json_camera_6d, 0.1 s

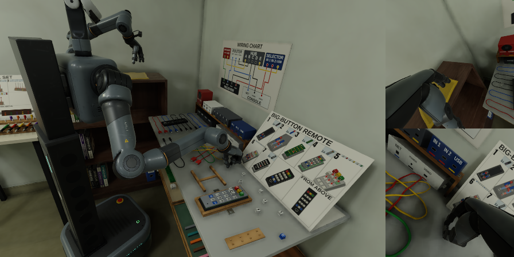R 184 175 889, 0 87 49, 90 -21 38, 1, tips 16 33 124, 24 58 125, 6 44 73, -13 40 65. L -350 -430 1153, -6 90 44, -15 43 -89, 96, tips 17 13 122, 29 -106 123, 6 -107 125, -18 -107 121. Camera 555, 6 -90 -44
{"right": {"position": [0.184, 0.175, 0.889], "rotation": [-0.429, -0.440, 0.789, 0.903, -0.207, 0.376], "gripper": 0.001, "thumb": [0.016, 0.033, 0.124], "index": [0.024, 0.058, 0.125], "middle": [0.006, 0.044, 0.073], "ring": [-0.013, 0.040, 0.065]}, "left": {"position": [-0.350, -0.430, 1.153], "rotation": [0.987, 0.120, -0.106, -0.148, 0.428, -0.892], "gripper": 0.096, "thumb": [0.017, 0.013, 0.122], "index": [0.029, -0.106, 0.123], "middle": [0.006, -0.107, 0.125], "ring": [-0.018, -0.107, 0.121]}}

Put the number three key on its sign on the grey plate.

{"right": {"position": [0.184, 0.175, 0.889], "rotation": [-0.429, -0.440, 0.789, 0.903, -0.208, 0.376], "gripper": 0.000, "thumb": [0.017, 0.036, 0.123], "index": [0.025, 0.055, 0.124], "middle": [0.006, 0.044, 0.073], "ring": [-0.013, 0.040, 0.065]}, "left": {"position": [-0.350, -0.430, 1.153], "rotation": [0.987, 0.120, -0.106, -0.148, 0.428, -0.892], "gripper": 0.096, "thumb": [0.017, 0.013, 0.122], "index": [0.029, -0.106, 0.123], "middle": [0.006, -0.107, 0.125], "ring": [-0.018, -0.107, 0.121]}}
